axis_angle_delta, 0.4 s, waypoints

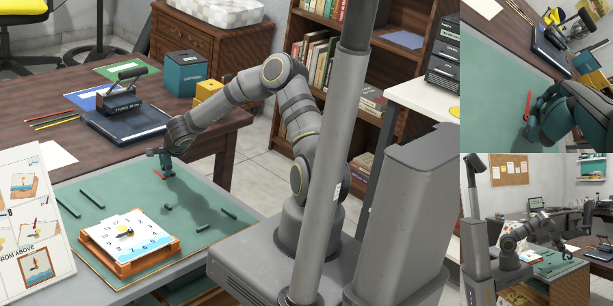R 583 -31 25, -1 0 -100, 89 -46 -1, 9, tips 14 24 90, 15 55 91, 5 36 63. Base. Camera -593 960 974, 60 -63 -49, -68 -73 10

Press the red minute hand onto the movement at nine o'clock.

position: -0.1 0.0 -0.3; rotation: -0.03 -0.89 -0.46 0.4; gripper: 0.6; thumb: 0.0 0.2 -0.1; index: 0.1 -0.2 0.0; middle: 0.0 0.0 0.0
base: 0.0 0.0 0.0
